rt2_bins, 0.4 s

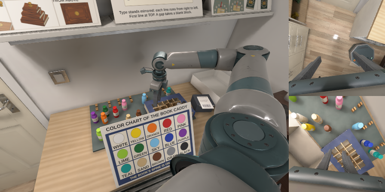R 446 -499 160, -1 -1 -100, 34 -94 0, 40. L 436 545 333, 0 0 -100, 0 -100 0, 128. Base. Head -45 42. Camera 113 -60 696, 52 -53 -67, -71 -71 0

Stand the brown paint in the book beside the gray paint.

0 165 179 116 128 128 128 176 128 128 128 128 128 128 0 128 128 128 128 128
